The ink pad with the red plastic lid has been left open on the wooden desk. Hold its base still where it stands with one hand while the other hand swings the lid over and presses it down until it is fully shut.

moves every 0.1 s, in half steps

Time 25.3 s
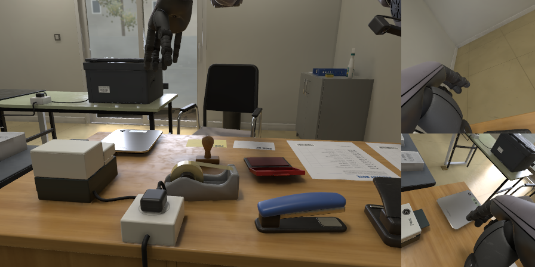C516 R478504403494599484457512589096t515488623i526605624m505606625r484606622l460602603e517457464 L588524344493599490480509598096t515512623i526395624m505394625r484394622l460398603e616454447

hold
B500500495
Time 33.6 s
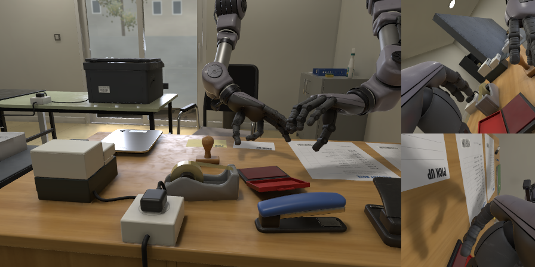C516 R535556429499572430600507506066t515505624i520533605m505638613r480640602l456622586e525461511 L558543401445577468579560510063t515492624i524414626m505414625r486414622l464414609e628461465

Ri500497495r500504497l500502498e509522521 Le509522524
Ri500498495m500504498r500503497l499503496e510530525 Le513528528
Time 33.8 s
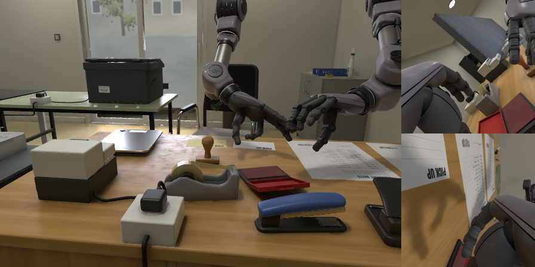C516 R535556429499572430600507506067t515505624i520531602m505642611r480643599l456621587e525464513 L558544401446577468579560510063t515492624i524414626m505414625r486414622l464414609e629463467

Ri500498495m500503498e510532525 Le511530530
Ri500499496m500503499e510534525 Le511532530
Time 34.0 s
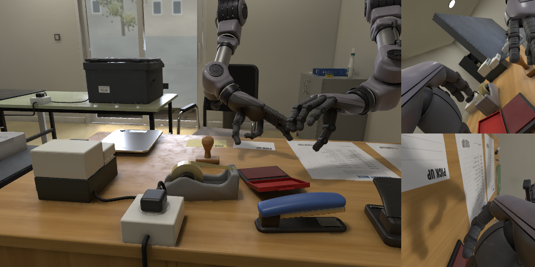C516 R535556429499572430600507506067t515505624i520530600m505643610r480644598l456622585e527467516 L558544401446578468580560510063t515492624i524414626m505414625r486414622l464414609e631466470

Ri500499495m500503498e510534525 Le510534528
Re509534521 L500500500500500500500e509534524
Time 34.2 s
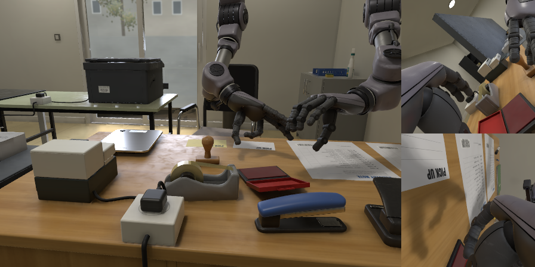C516 R535556429499572430600507506068t515505624i520530596m505646609r480644597l456623585e528471519 L558543401446577468580560510063t515492624i524414626m505414625r486414622l464414609e632470473

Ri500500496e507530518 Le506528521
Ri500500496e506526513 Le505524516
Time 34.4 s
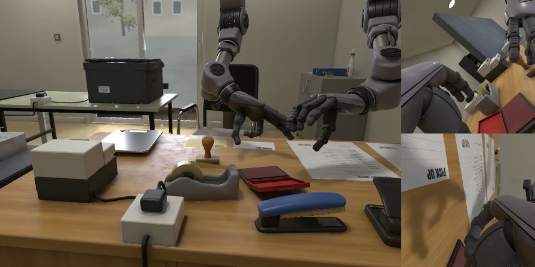C516 R535556429499572430600507506068t515505624i520529594m505646608r480645597l456623585e529474521 L558543401446578468580560510063t515492624i524414626m505414625r486414622l464414609e633474475

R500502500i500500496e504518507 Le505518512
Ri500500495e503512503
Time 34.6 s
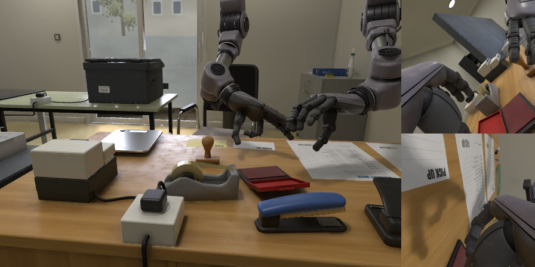C516 R535556429499572430600507506068t515505624i520529591m505647608r480645597l456623585e529476522 L558543401446578468580560510063t515492624i524414626m505414625r486414622l464414609e633476477

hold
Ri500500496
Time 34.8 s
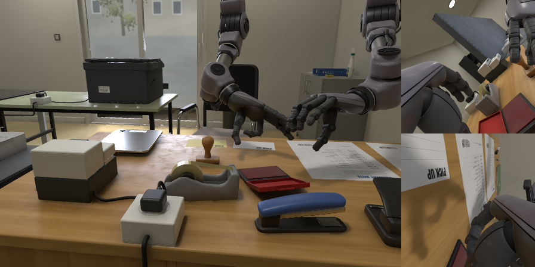C516 R535556429499572430600507506068t515505624i520529588m505647608r480645597l455623584e529477523 L558543401446578468580560510063t515492624i524414626m505414625r486414622l464414609e633476477

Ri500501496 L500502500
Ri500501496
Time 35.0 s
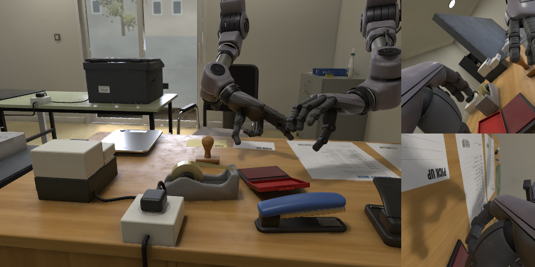C516 R535556429499572430600507506068t515505624i520530585m505647608r480645597l455623584e529477523 L558544401446577468579560510063t515492624i524414626m505414625r486414622l464414609e633476477

Ri500501496
R498502494502498499500i500501496 L499502496
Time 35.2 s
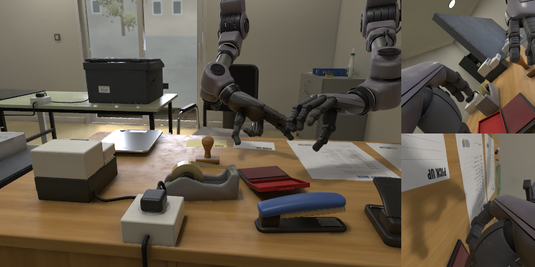C516 R535556429499572430600507506069t515505624i520530582m505647608r480645597l455623584e529477523 L558544401446577468579560510063t515492624i524414626m505414625r486414622l464414609e633476477

R493506482503496500500i500501496 L497506487500498500500
R486510467503492500500i500501496 L495510475500494500500
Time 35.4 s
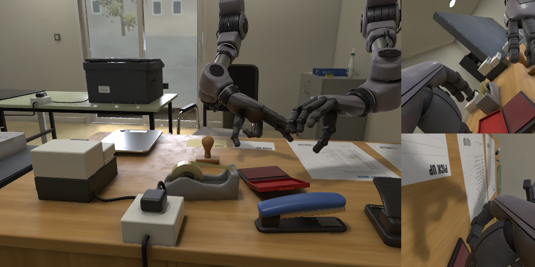C516 R534557427501573431599507508069t515505624i520531580m505647608r480645597l455623584e528477520 L558545399446577467579560511063t515492624i524414626m505414625r486414622l464414609e633476476

R482514453506488501500i500501496 L491514464500490500500
R479518442506486501500i500501496 L490520456500488500500
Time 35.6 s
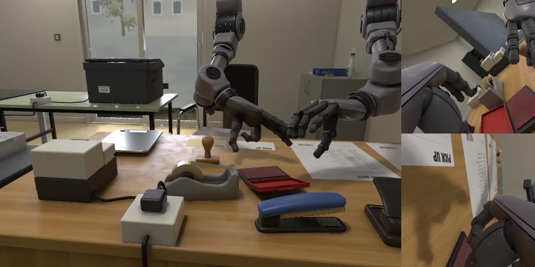C516 R532559421504574433599507513069t515505624i520532577m505647608r480645597l455623584e524478514 L557546394447577465579560514063t515492624i524414626m505414625r486414622l464414609e631477473

R476518439506484501500i500502496 L489520452499488498500
R478518445507486499500i500502496 L491518458500488497500
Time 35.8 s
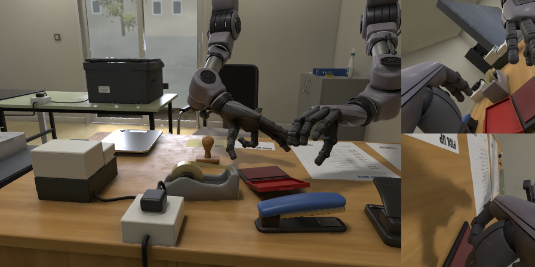C516 R530561414508575434598506519070t515505624i521533574m505647608r480645597l455623584e520478504 L556549389449578462578560517063t515492624i524414626m505414625r486414622l464414609e629478469

R483514457506490501500 L492514468502492499500
R488510473506492501500i500502496 L496510480500494500500
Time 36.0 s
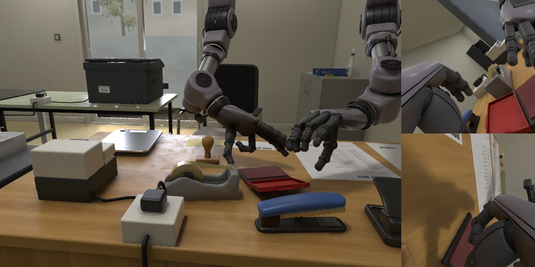C516 R528563410510576436597506523070t515505624i521534573m505647608r480645597l455623584e516477496 L555550386450578461578559520063t515492624i524414626m505414625r486414622l464414609e627478466

R497504490503496500500i500502497
Ri500502497 L502502499
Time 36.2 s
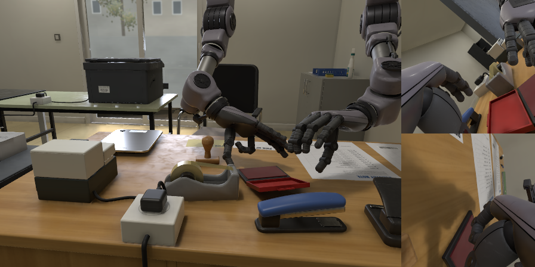C516 R528563409511577437597506524071t515505624i521535570m505647608r480645597l455623584e514476493 L555550385451578461578559521063t515492624i524414626m505414625r486414622l464414609e627478465

Ri500503497
hold
